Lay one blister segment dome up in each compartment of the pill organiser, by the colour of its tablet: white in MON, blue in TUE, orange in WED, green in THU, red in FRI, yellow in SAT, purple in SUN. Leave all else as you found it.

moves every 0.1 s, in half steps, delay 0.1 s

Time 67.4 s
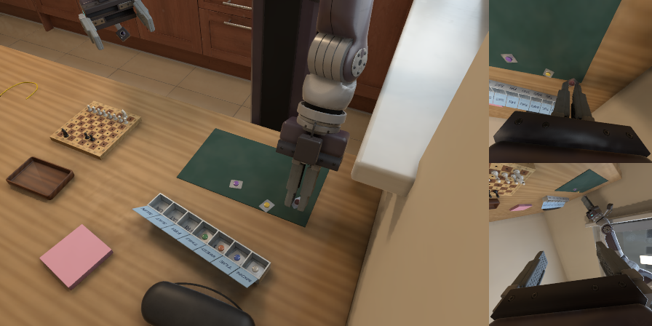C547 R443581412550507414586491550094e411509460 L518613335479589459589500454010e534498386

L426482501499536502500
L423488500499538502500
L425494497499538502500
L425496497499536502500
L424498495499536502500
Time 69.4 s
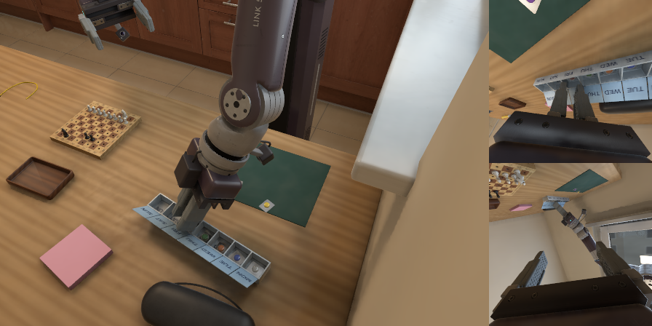C547 R443581412550507414586491550094e411509460 L476616328454587482537500407017e516508375

hold
hold
L514488507500494500500
L530476513500488500515
L551474520501484498500
L571480525501478498500
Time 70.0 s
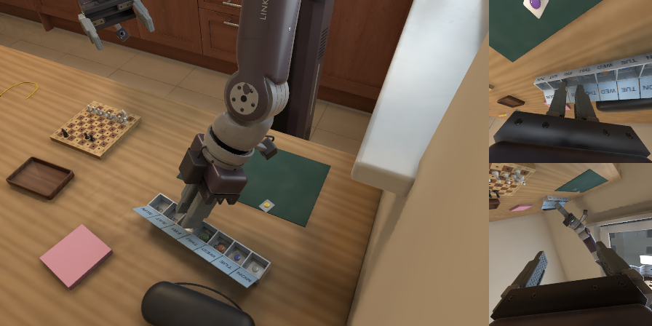C547 R443581412550507414586491550094e411509460 L482612330456587478545500410032e519502377

L585488531503474497500
L590496534503472495500
L585506531503474495500
L576512527501476498500
L558514522501482498500
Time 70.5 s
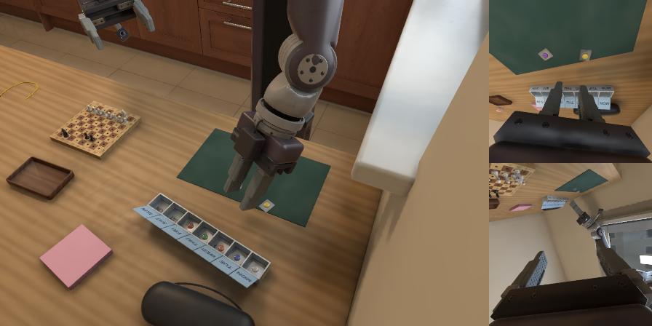C547 R443581412550507414586491550094e411509460 L503612337464588471563500423032e530497380

L537512515501488498500
L517506508
L505500503
hold
hold
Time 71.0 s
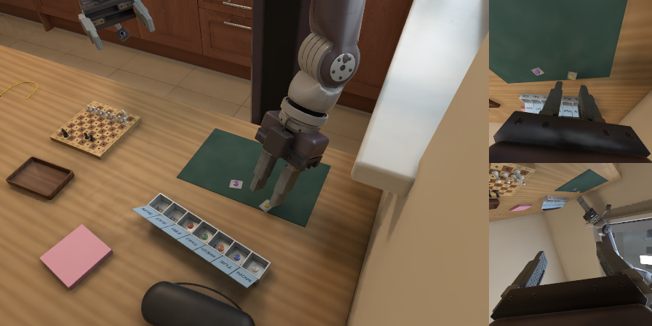C547 R443581412550507414586491550094e411509460 L510614339467589469569500428032e533498381

L498512499
L493524498
L493524498
L497516497
L500510500
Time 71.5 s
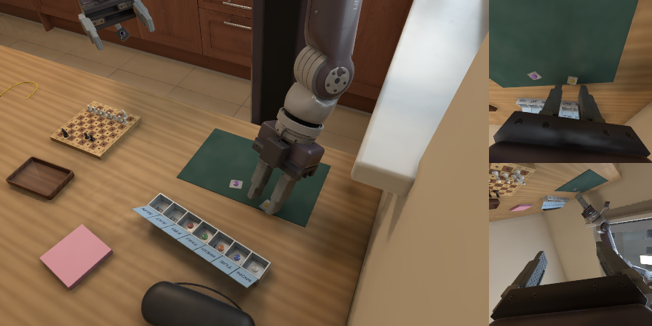C547 R443581412550507414586491550094e411509460 L508619338467589469569500428032e532503380

L501504502
hold
hold
hold
L501498502500500500477
hold
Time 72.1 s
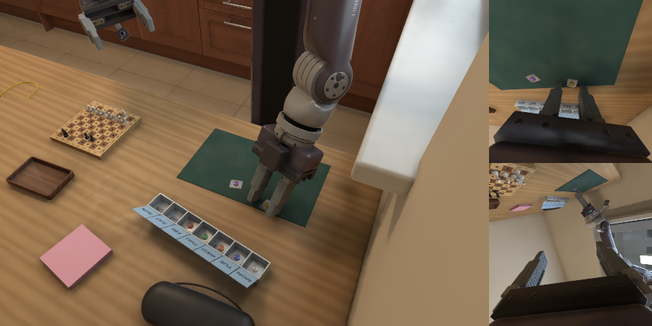C547 R443581412550507414586491550094e411509460 L508620338467589469569500428021e531503380

hold
hold
L498490501
L494476502
L478464502498498501500
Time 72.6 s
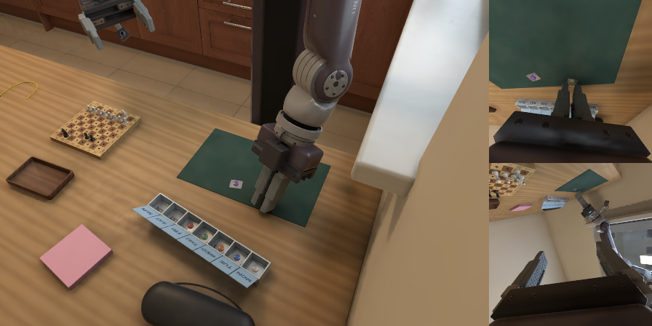C547 R443581412550507414586491550094e411509460 L507617338467589468569500428011e531501380

L457458503
L436464503499500502500
L421476500499500502500
L414486496
L414496494499500502500
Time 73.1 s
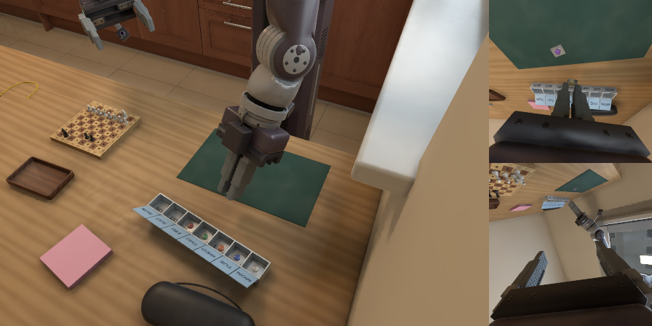C547 R443581412550507414586491550094e411509460 L487610337466588467570500428011e519496384

L419500491497500503500
L428504486
L444508484499500502500
L460508484
L478504489
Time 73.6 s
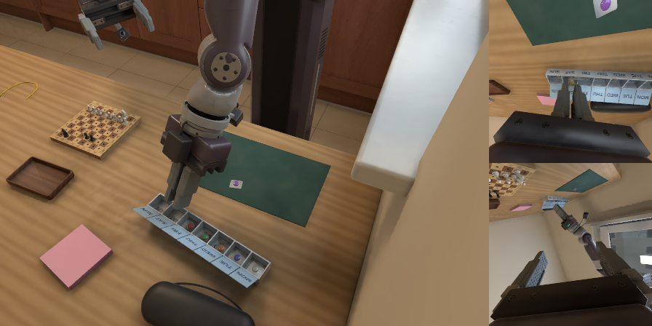C547 R442581412550507414586491550094e411509460 L471612333465587466570500429011e508502384

hold
hold
L502498501498500501500
hold
hold
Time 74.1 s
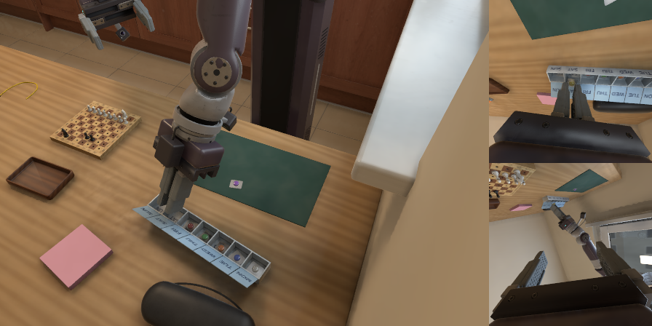C547 R443581412550507414586491550094e411509460 L471612333465587465570500429011e508502384

hold
L500508500
L498518499
L498516499
L500508500500500500506
